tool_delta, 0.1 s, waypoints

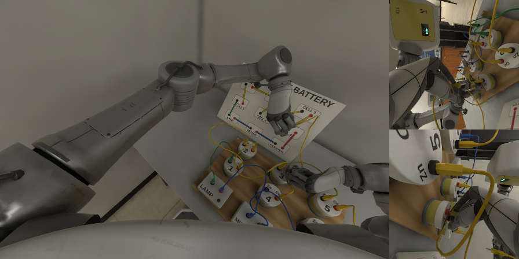R 354 530 188, -50 56 67, -80 0 -60, 0, tips 19 45 122, 20 54 122, 7 49 67, -11 46 60. L 314 389 274, 61 67 -43, 58 0 82, 0, tips 18 -39 122, 19 -61 123, 7 -48 67, -11 -47 60. Base. Camera 617, 0 81 59, 100 0 0

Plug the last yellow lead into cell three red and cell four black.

R504500503500500501500t504530482i506475480m500499502r500500500 L500500500500500499500t497489496i502511494m500500500r500501500 B500500500
